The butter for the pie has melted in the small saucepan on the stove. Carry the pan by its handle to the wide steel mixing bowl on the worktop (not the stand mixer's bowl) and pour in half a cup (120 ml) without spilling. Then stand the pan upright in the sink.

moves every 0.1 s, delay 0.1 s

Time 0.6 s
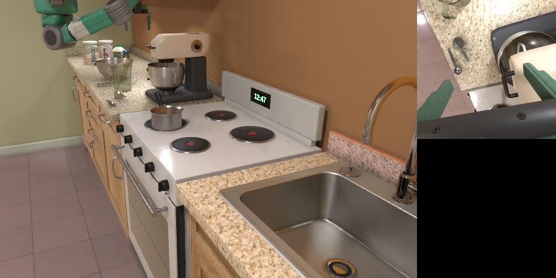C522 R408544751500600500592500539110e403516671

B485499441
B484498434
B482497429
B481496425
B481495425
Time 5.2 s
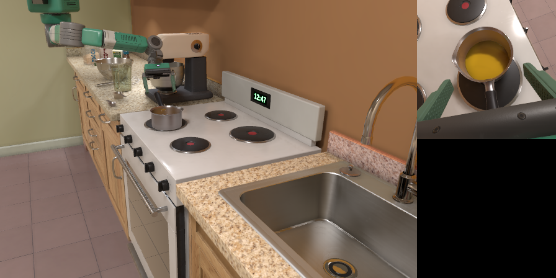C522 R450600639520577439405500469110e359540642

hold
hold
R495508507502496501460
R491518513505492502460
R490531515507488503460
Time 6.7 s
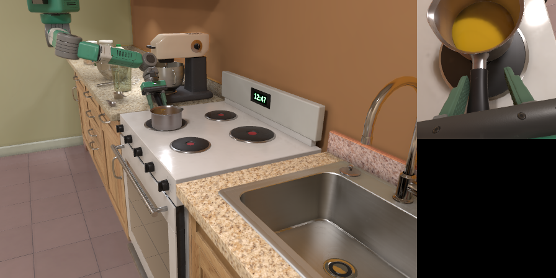C522 R446622645527583451412500453054e354551639

R500499500500500500460
R499500500500500500470
hold
R500500500500500500500
hold
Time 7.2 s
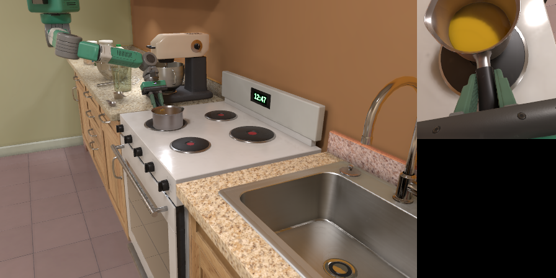C522 R446621645526583451412500452025e354551639

hold
R500494500
R499487500499500499500
R497475498498499498500
R494468498496496498500
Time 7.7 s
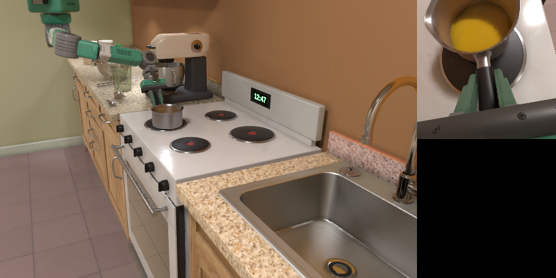C522 R446618645526583451412500452025e354550639

R490466499497490499500
R488468500498485499500
R486473500499482499500
R486477500499482499500
R485479500498482499500e465483492
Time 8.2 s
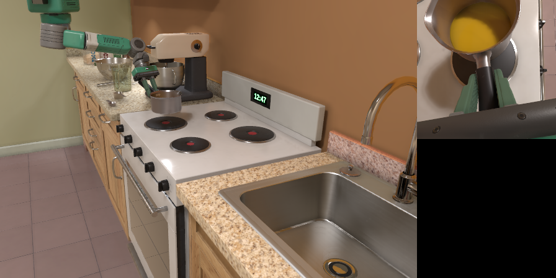C522 R440603645538582458426501433025e342540634

R483479499498482499500e464483494
R481480499498482499500e462486495
R480481499499482499500e459488496
R478482500499482499500e458489498
R476483499499482499500e457490500
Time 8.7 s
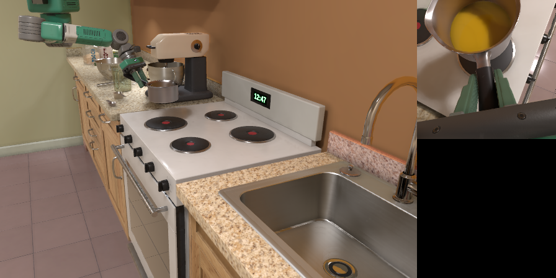C522 R430594645550582473452501412025e323533631

R475483500499482498500e456492502
R473483499499482498500e456494504
R471484499499483499500e457495506
R470485499499483499500e458497508
R469486499499482498500
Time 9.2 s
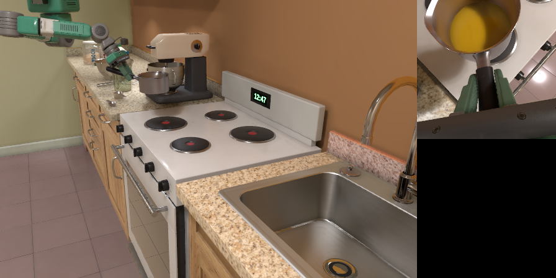C522 R416586645556582491484500401025e301529632

R467487499500482498500
R466488498500483498500
R465489498499483498500
R463490499500482498500
R463491499500482499500
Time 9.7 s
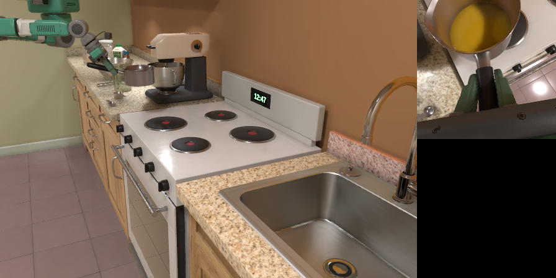C522 R398581645556582510518500402025e280533637

R461492499500482499500
R459493498500483498500
R455495498501485498500
R454496497501488499500
R461497497500493499500
